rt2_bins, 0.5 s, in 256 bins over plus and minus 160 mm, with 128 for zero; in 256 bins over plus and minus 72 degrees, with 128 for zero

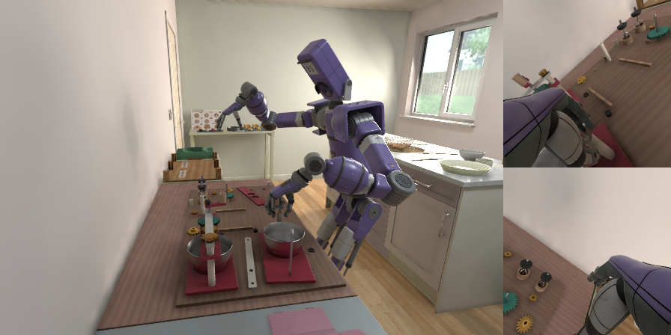R 533 -217 343, 0 0 -100, 100 0 0, 96, tips 15 -12 123, 21 106 124, 4 106 125, -13 107 122. L 414 351 112, 2 0 -100, -97 25 -2, 29, tips 15 -25 124, 24 -68 125, 6 -69 125, -10 -40 66. Base. Camera 668 1226 542, -16 -95 -28, -99 17 0

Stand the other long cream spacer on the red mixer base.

0 128 128 128 128 128 128 0 128 128 128 128 128 128 128 128 128 128 128 128 128 128 174 128 128 128 178 128 128 128 128 128 128 128 128 128 128 128 128 128 128 128
